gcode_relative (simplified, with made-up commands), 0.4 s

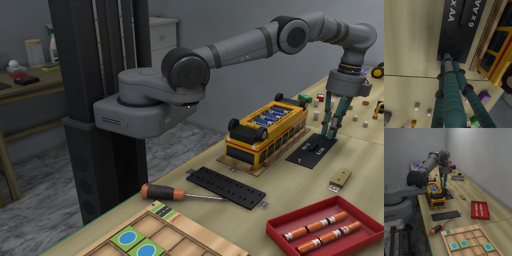R 552 320 16, -8 -8 -99, -71 -69 12, 19. Base. Camera 609 -688 461, -44 79 -42, 87 49 0

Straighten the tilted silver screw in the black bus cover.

G91 G1 X0.0 Y0.0 Z0.0 A0.0 B0.0 C0.0 S10.0
